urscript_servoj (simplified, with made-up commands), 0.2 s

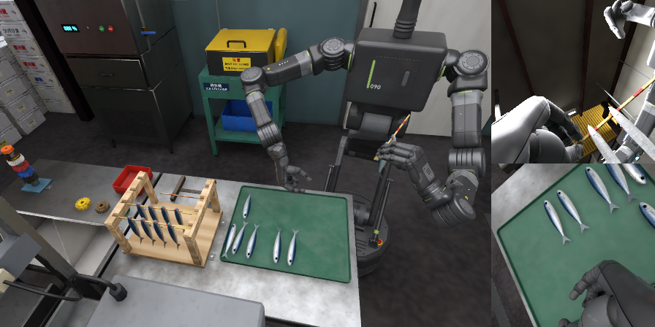R joints 65 59 -77 96 98 -58 85, 461 -190 124, -23 85 -48, 57 -28 -77, 16, tips 15 25 124, 15 69 125, 7 44 73, -10 40 66, -22 40 59. L joints 48 12 -25 63 -35 92 100, 450 20 331, -36 -92 -18, 17 12 -98, 0, tips 15 -40 124, 22 -54 125, 4 -52 125, -13 -50 121, -27 -51 109. Torso joints 380. Base. Camera 1150 -55 876, -65 -34 -68, -41 91 -7
right: servoj([1.1334, 1.0252, -1.3426, 1.6741, 1.7090, -1.0119, 1.4782])
right: rq_move(212)
right: set_thumb([0.015, 0.025, 0.124])
right: set_index([0.015, 0.069, 0.125])
right: set_middle([0.007, 0.044, 0.073])
right: set_ring([-0.010, 0.040, 0.066])
right: set_little([-0.022, 0.040, 0.059])
left: servoj([0.8348, 0.2085, -0.4348, 1.1017, -0.6113, 1.5974, 1.7445])
left: rq_move(255)
left: set_thumb([0.015, -0.040, 0.124])
left: set_index([0.022, -0.054, 0.125])
left: set_middle([0.004, -0.052, 0.125])
left: set_ring([-0.013, -0.050, 0.121])
left: set_little([-0.027, -0.051, 0.109])
set_torso([0.380])
set_base([0.000, 0.000, 0.0000])

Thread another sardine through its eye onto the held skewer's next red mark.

right: servoj([1.1942, 1.0658, -1.4257, 1.7362, 1.3987, -1.0057, 1.7445])
right: rq_move(211)
right: set_index([0.015, 0.068, 0.125])
right: set_middle([0.007, 0.044, 0.074])
right: set_ring([-0.010, 0.041, 0.065])
left: set_thumb([0.015, -0.062, 0.114])
left: set_index([0.021, -0.044, 0.121])
left: set_middle([0.005, -0.044, 0.120])
left: set_ring([-0.012, -0.047, 0.120])
set_base([0.000, 0.000, -0.0001])
